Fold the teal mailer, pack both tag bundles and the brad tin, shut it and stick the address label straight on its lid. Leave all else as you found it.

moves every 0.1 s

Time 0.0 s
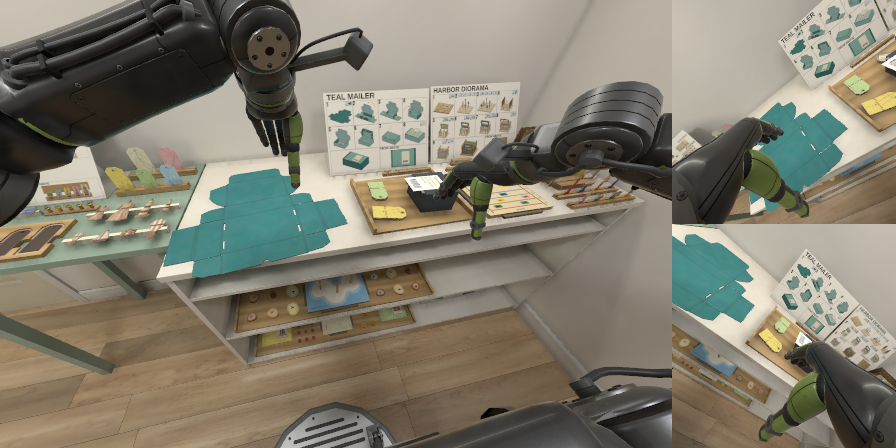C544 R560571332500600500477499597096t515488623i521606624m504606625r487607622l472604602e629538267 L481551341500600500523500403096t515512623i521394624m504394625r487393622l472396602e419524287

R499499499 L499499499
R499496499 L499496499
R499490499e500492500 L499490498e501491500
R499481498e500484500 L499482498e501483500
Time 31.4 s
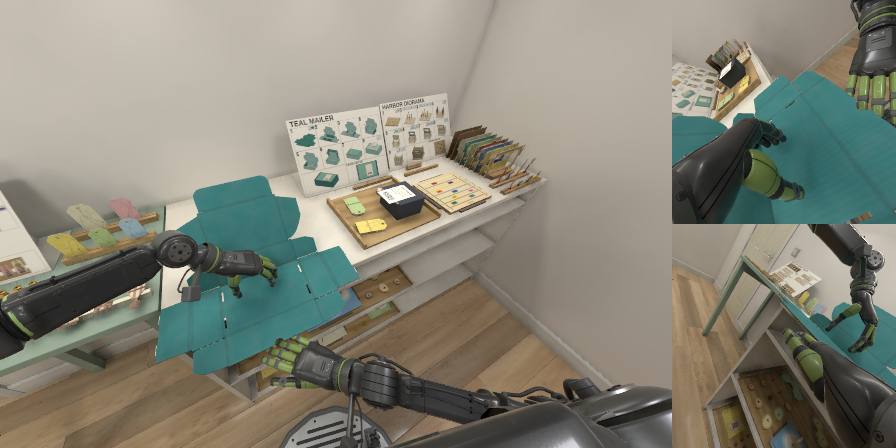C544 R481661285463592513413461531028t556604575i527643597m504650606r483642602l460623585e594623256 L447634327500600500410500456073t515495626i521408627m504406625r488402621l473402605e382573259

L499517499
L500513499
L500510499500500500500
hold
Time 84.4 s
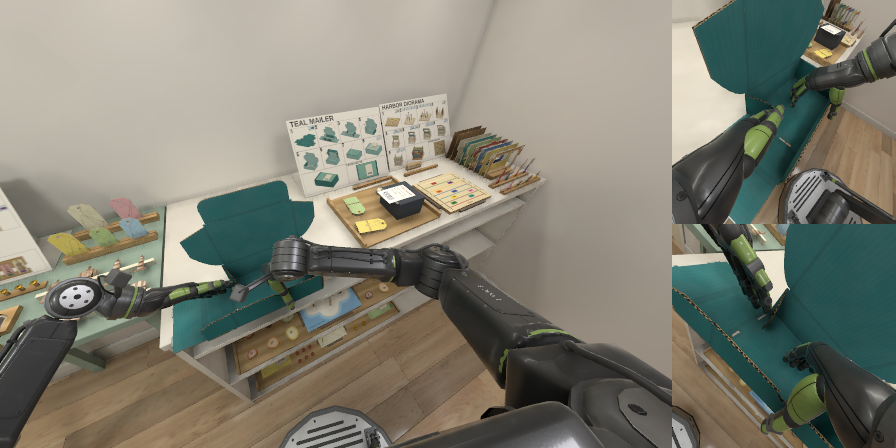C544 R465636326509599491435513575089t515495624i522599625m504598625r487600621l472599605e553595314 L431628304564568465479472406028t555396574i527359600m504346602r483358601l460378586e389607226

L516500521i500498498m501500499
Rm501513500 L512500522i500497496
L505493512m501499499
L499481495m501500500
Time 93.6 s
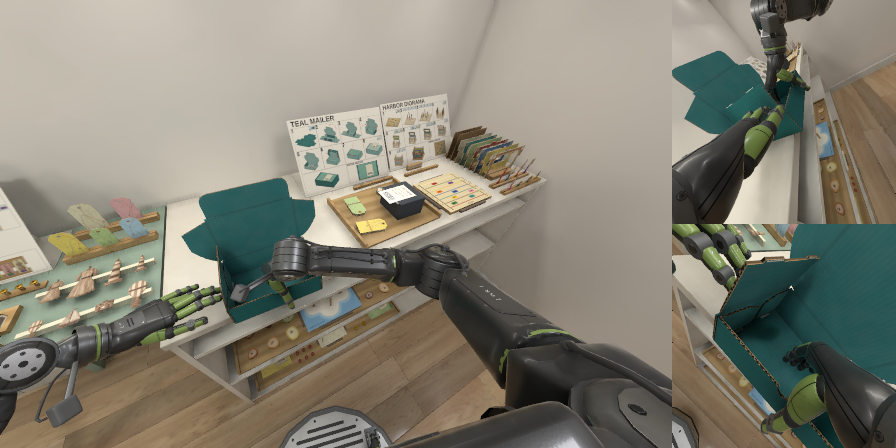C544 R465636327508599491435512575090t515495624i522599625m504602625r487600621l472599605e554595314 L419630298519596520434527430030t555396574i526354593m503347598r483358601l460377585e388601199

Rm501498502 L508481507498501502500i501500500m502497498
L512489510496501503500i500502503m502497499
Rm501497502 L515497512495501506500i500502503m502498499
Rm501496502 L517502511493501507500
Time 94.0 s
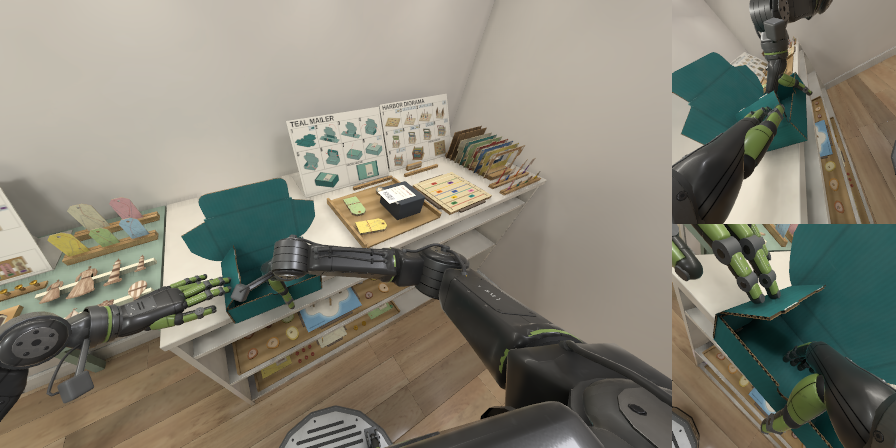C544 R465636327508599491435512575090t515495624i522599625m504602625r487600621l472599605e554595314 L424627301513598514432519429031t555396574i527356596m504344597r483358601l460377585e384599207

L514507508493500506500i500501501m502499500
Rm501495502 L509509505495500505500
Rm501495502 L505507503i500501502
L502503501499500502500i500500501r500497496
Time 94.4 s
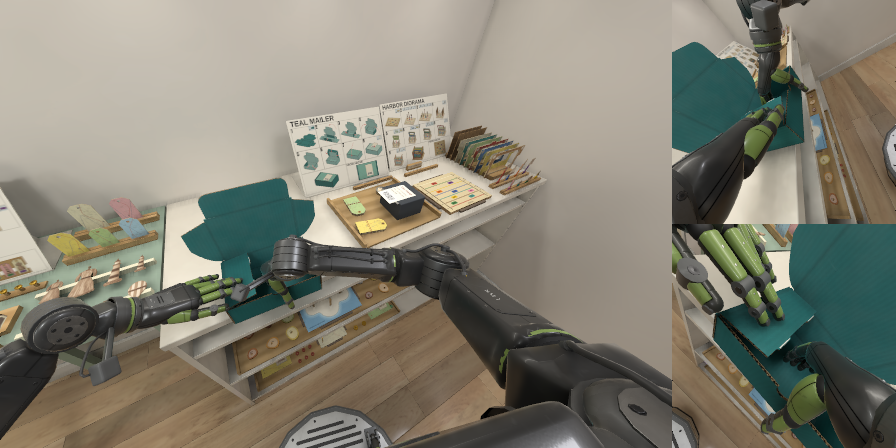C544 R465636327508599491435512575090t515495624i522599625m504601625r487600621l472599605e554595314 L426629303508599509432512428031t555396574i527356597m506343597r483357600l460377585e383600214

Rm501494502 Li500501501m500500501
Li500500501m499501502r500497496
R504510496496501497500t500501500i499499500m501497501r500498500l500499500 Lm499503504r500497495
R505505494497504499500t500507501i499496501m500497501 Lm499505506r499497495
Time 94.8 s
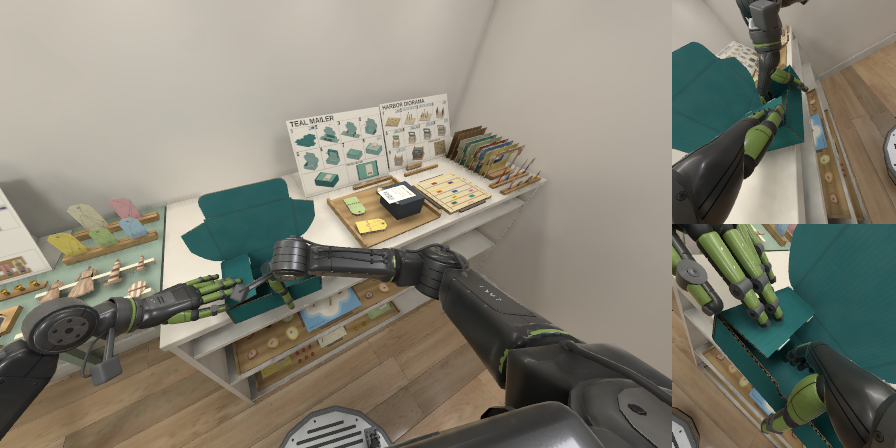C544 R465636326508599491436512576089t515496625i521598625m504602624r487599621l472597606e554595314 L426629303508599509432512428031t555396574i527356597m505344598r483356599l460377585e383600213

R506498493498508502500t500516502i499492501m500494501r500495500l500498501 Li500499499r499498495
R507490493500512505500t501529501i500485502m500488501 Li500500499m499505506
R505482493502514507500t501528499i500486501m500490501r500496500l500499500e504501499 Li500500499m499505507r500500498
R503476492503514508500t502529494i500484499m500490499r500497500l500498501 Li500501500m498505507r500500501
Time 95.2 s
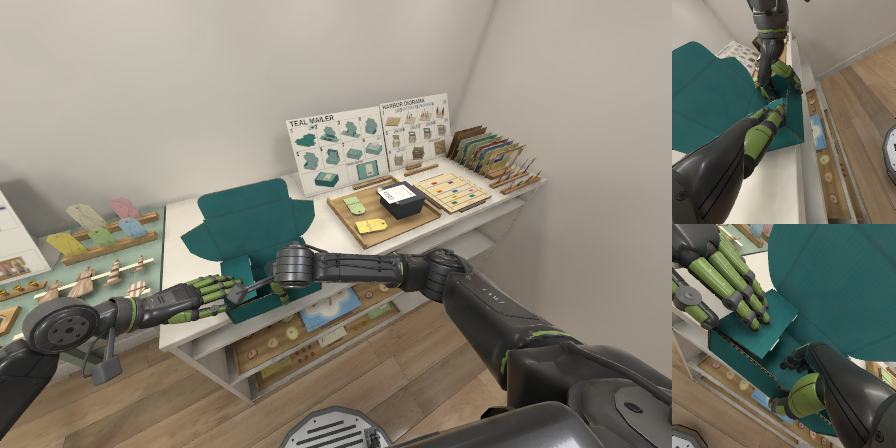C544 R467631323498600492449506586045t516526625i521582627m504591626r487594621l473594607e556597312 L427629303508599508431512428030t555396574i527356596m505345601r482355596l460377585e383600213

R501471492502513509500t499483498i500504498m500496499r500494500l500495502 Lm498504505r501502504
R495465492498508511500t499470500i500512499m500502500r500498500l500499500 Lm499505506r500501502
R488463491495503512500t499471500 Lm500504505
R479473488493501513500t500489499i500505499r500502500 Lm500503503r500499499
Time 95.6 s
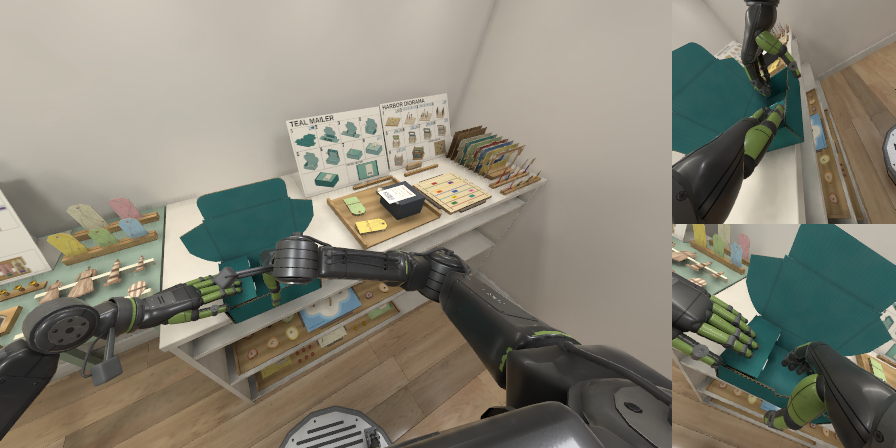C544 R462617320480598490458501591074t515502624i521591626m504591625r487591621l473590609e555597312 L426629303508599508431511428029t555396574i527357597m504348604r482356598l460377585e383600213

R474488487493500513500t500499500r500501500e487506496
R481504490495500509500 Lm500502502
R490512494 Lm501502502
R497516497499500502500 Lm501502501
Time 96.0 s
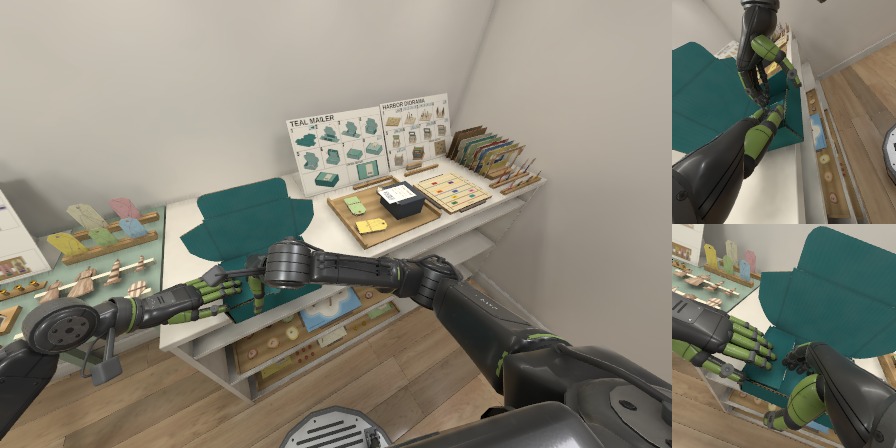C544 R455619316470594484458502591073t515502625i521591625m504591626r487591621l473589609e551600310 L426630303508599508431511428029t555396574i527357597m504347603r482355597l460377585e383600213

R500515499 L498499500500501500500
R502510500 L488497500502503498500
L477496498504504496500
L471501492506503494500m500498498e501496479
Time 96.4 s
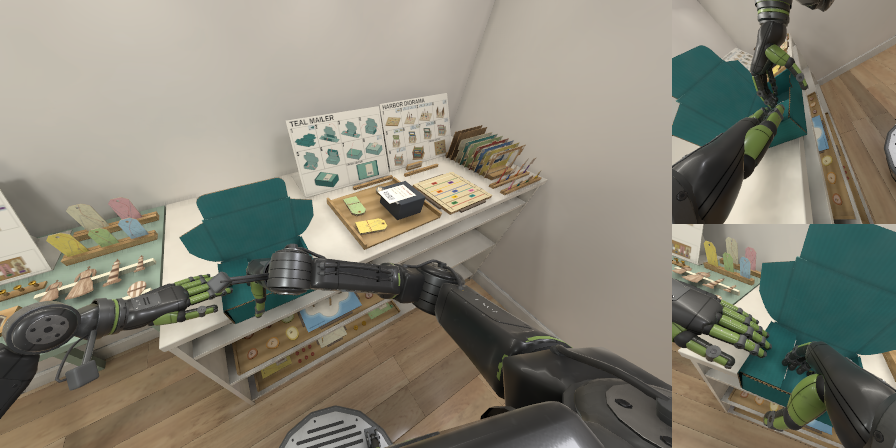C544 R455622316470594483458502591073t515503625i521591625m504591626r487591621l473589609e552602309 L419629302512599512429517432028t555396574i527357596m504349604r482355597l460377585e382598210

Ri500500501 L472508487506501493500
L480516486505500494500m500498498
L488522489504500496500
Ri501500500 L499524495
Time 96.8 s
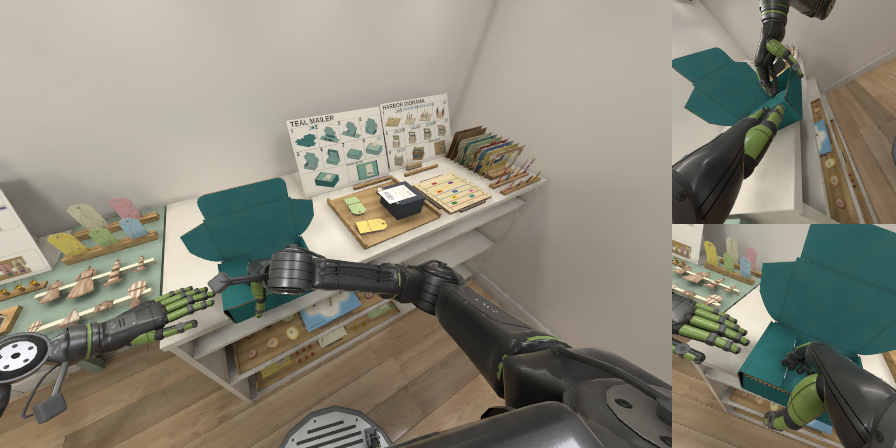C544 R455622316470594483458502591073t515503625i521591626m504591626r487591621l473589609e553602309 L412637298521596519431528434029t555396574i527357596m504347602r482355597l460377585e386600201

L509522501
L516513506
R501501499 L517503507
R499508498 L512499504m500500501
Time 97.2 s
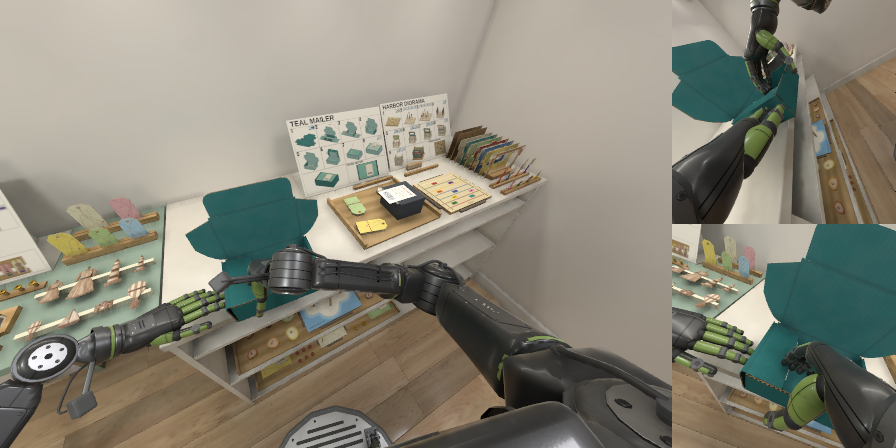C544 R455623317470594484458502591073t515503625i522591626m503591625r487591621l473589609e553602309 L417642300520596519431528433029t555396574i527357596m502348603r482355597l460377585e389604202

R497514496i499500500 Lm501500500
R494517494 Lm503498498
R492518494
R490517493i501499500 Lm505497497
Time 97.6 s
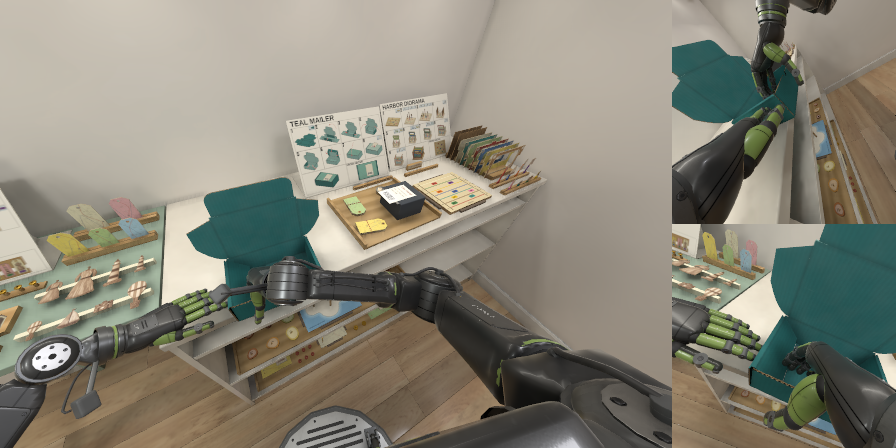C544 R452630315470594484458502591074t515503625i520591626m504592626r487591621l473589609e552605306 L418642300520596519431528433029t555396574i527357596m503347603r482355597l460377585e389605202

R489513493
R489508493501499499500
R490504494 Lm503498498
R491500494500500499500e487497501
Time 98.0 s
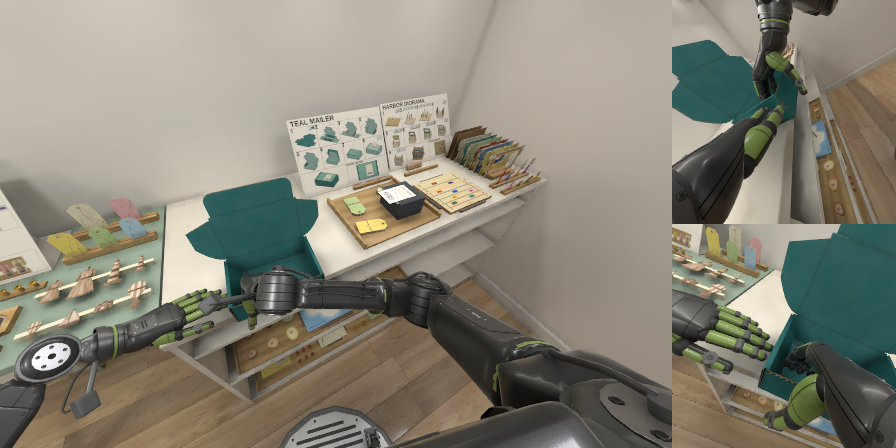C544 R448633313471595485459501591073t515503625i518591625m504592626r487591621l473589609e548607305 L418642300520596519431528433029t555396574i527357596m503348604r482355597l460377585e389605203

R489501493500499499500i503500500
R488501492500498499500i503500500 Lm505496495
R488502491i506500500
R489506491499497500500i508500501
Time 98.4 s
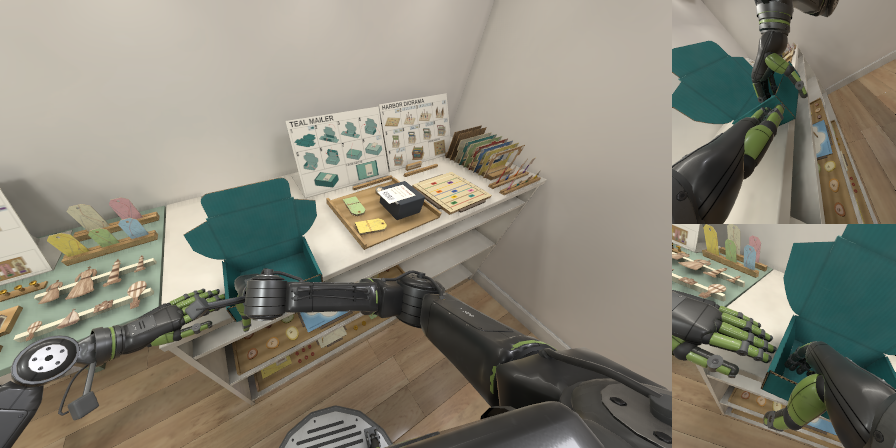C544 R445633313472595488461501592073t515503625i515590624m503592626r487591621l473589609e543606305 L417641300521596520432529433028t555396574i527357596m502349606r482355597l460377585e389605202

R490508492i510500501 Lm506495493
R492508493i511501501 Lm507494492
R493508493 Lm508495493
Ri512501502 Li500499500m508494491
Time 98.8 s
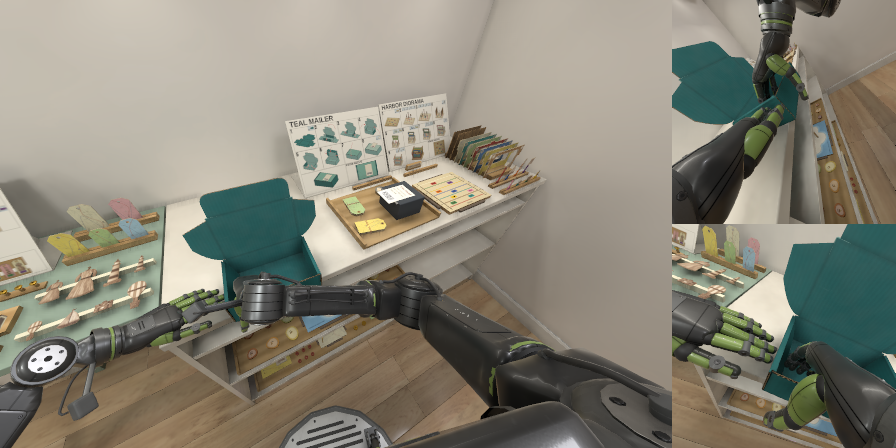C544 R445634313472595489461499592073t515503625i516591624m504592626r487591621l473590609e542606305 L417641300521596520432529432027t555396574i527357597m502350607r482355597l460377585e389605202

Ri512500502 Lm509493490
Ri512500502 Li500499500m509493490
Ri510500501 Li500499499m509493489
Ri509498500 L504499501m508493489
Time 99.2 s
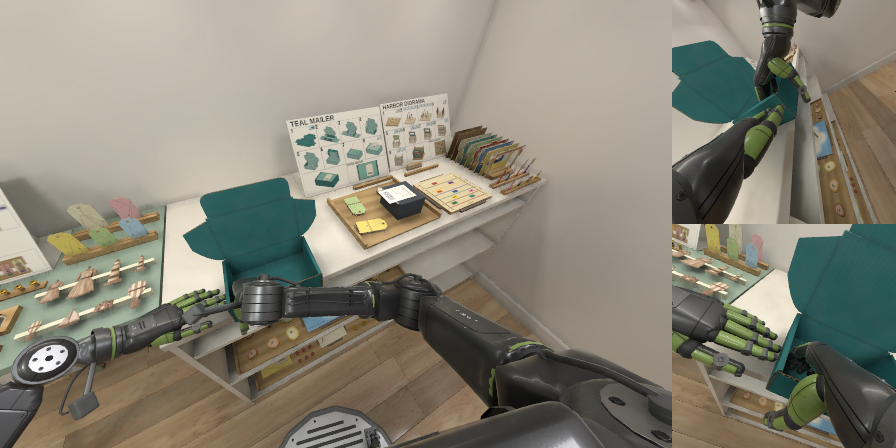C544 R444635312473595488460501592074t515503625i522592626m504592626r487591621l473590609e543607304 L417642300521596520432529432029t555396574i527356597m505349605r482355597l460377585e390605202

Ri508498500 Lm507493488
R497496495 Li500500499m506492486
R497493495i507498500 Li500500499m506491485
R496490494i506497500 Li500501500m506491484
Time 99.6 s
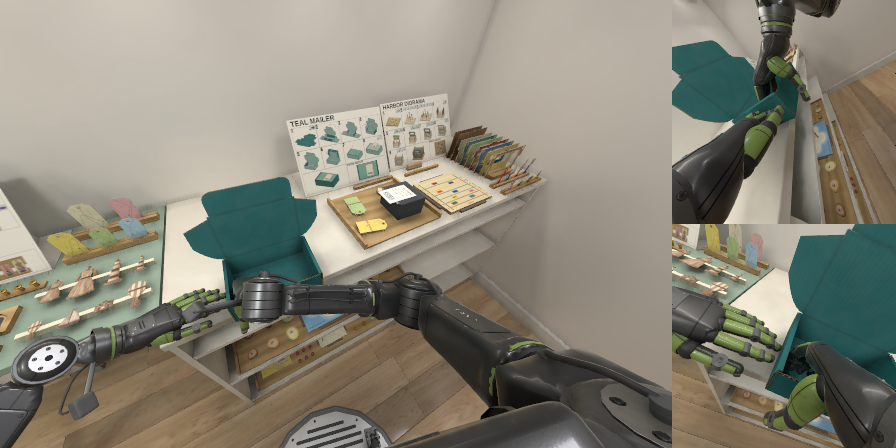C544 R445634312473595487460502592074t515503625i522592625m504592626r487591621l473590609e543606304 L417642300521596520432529432028t555396574i527359601m506346599r482355597l460377585e390605202

R496490494 Li500501500m506490483
R496492494 Li500497496m505494490
Lm505496494
R496500494i505496501 Lm505497497
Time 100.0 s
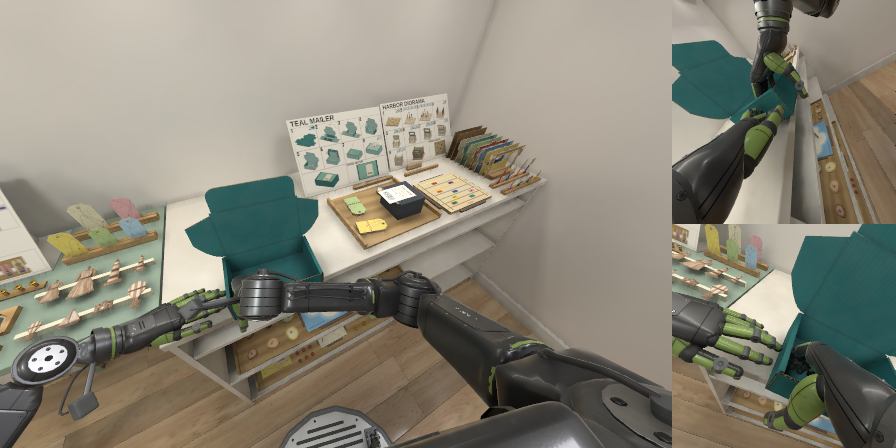C544 R445632312473595487460502592074t515503625i522593625m504592626r487591621l473590609e542606304 L417641300522596520432530433030t555396574i526360602m506343593r482355597l460377585e390605202

R496504494 Lm504497498
R496506495 Lm504497498
R496506495i505495500 Lm504495496
R497504495499497501500 Lm504494495
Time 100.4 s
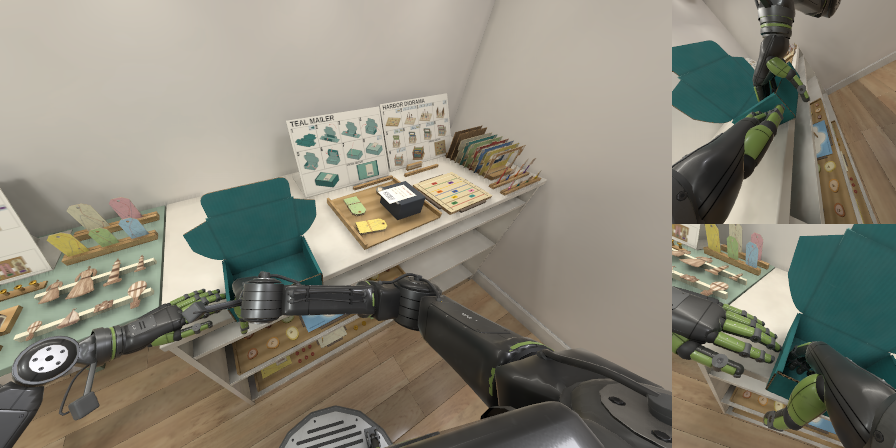C544 R445635312473595487460502592074t515503625i522591625m504592626r487591621l473590609e542607304 L417642300521596520432529433027t555396574i526360601m505348602r482355597l460377585e390605202

R497501494
Lm504493492
Ri504496501 Lm504493491
L504498500m504493490
L500498498m503492490
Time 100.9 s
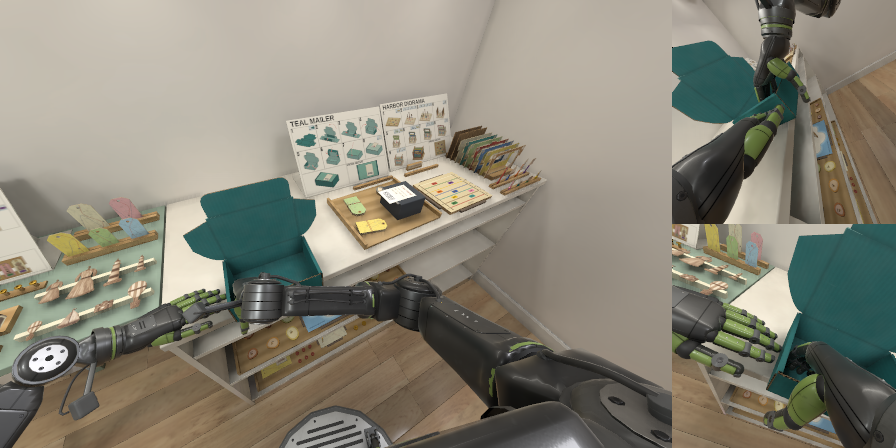C544 R445635312473595487460501592074t515503625i521592625m504592626r487591621l473590609e543607304 L417642300521596520432529433027t555396574i526360601m505348603r482355597l460377585e390605202

L495498497
L491495498500502501500
L490491502501502500500m502494491
L488485509502501499500m501496494
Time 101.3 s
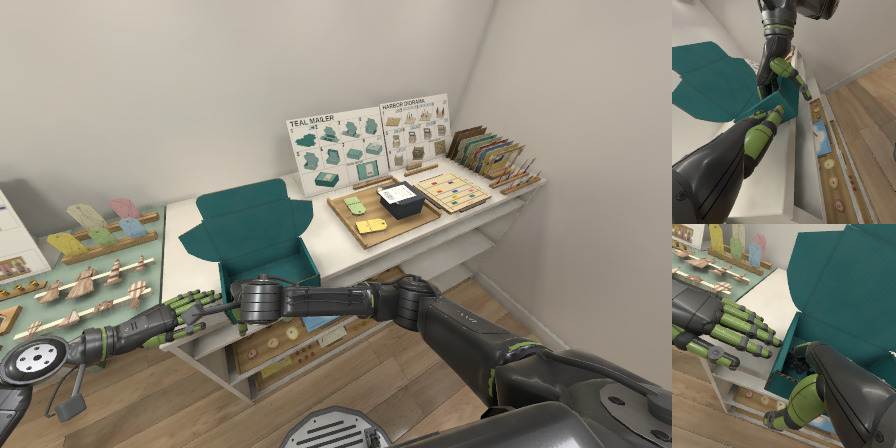C544 R444635311473595486459502591073t515503625i524589626m504592626r488591621l473590609e542607303 L414641299521596520431529434030t555396574i526360601m508342596r482355597l460377585e389603202

L489481516502500498500m499498497
L493479521503500498500m498501502
Ri499502500 L499481522m497505507
Ri496503500 L509488519501500499500m498505507
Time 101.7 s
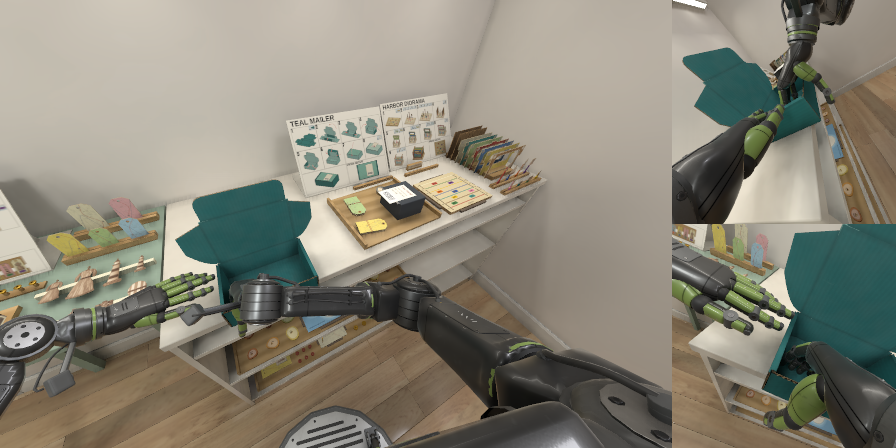C544 R443636310473595485458502591072t515503625i525588626m504592626r488591621l473590609e542607303 L410633308524594523432533435030t555396574i526360601m506342597r482355597l460377585e387603210

L517495515501500499500
L519501511m499502503
L516503508
L510506504m500501500
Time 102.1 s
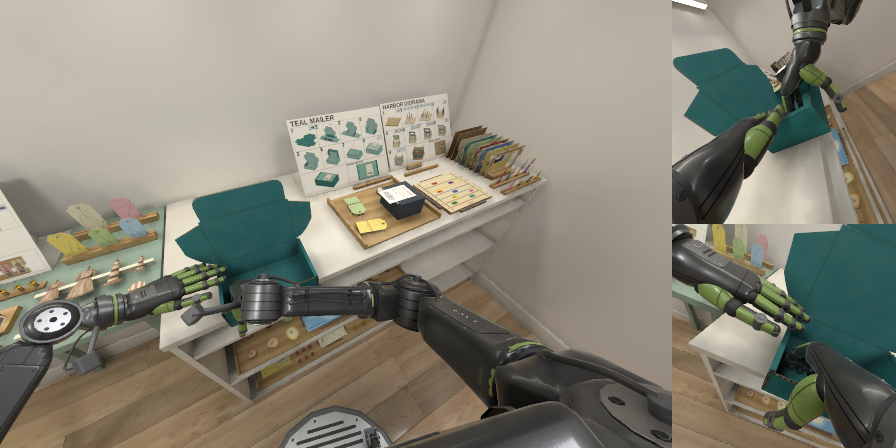C544 R444635310473595485458502591073t515503625i522591626m504592626r488591621l473590609e542607303 L417633313525594523432534435028t555396574i526360601m504346602r482355597l460377585e388606215

L504508501m500499498
L502509499
L501509499m500499498
L501510499m500498497
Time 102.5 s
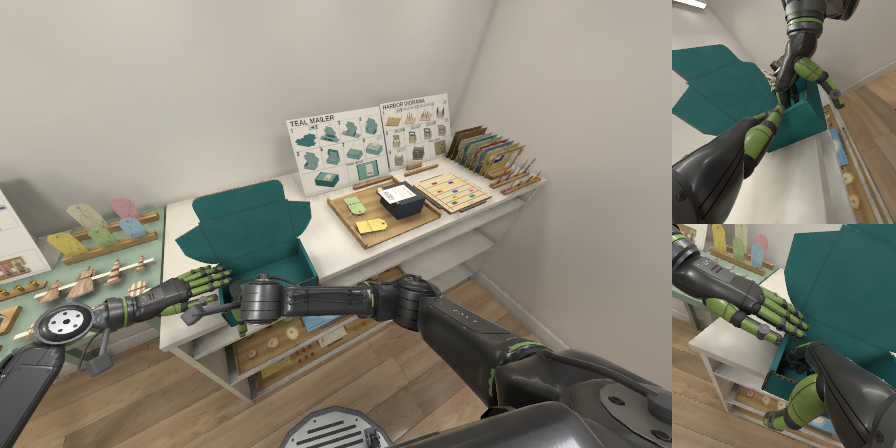C544 R443635310473595485458502591073t515503625i522591626m504592626r488591621l473590609e542607303 L418637314525594524432535435028t555396574i526358600m504348604r482355597l460377585e390608215

L501510499i501498497m500498498
L501509498i501499497
Lm500499498
Lm500499498
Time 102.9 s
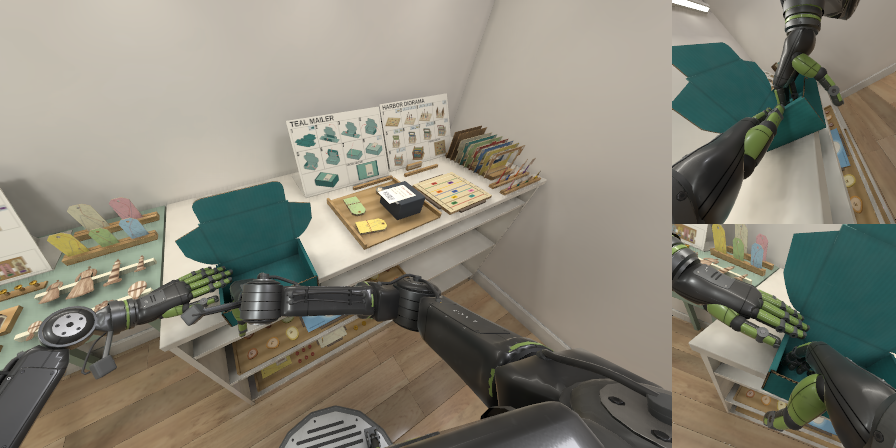C544 R443636311473595485458502591073t515503625i522591626m504592626r488591621l473590609e542607304 L418638314527593526433537436031t555396574i527355596m504345601r482354596l460377585e390609215

Li500503502
Li500503502m500500499r500502503
Li501501499m500500499r500503503
R503499501 L500504498i500504502m500500499r500502502
R512495505502499497500 L498495494497500503500i501501498m500500499
R521492510505498494500e511490511 L496483489496499504500m500500498r500503503
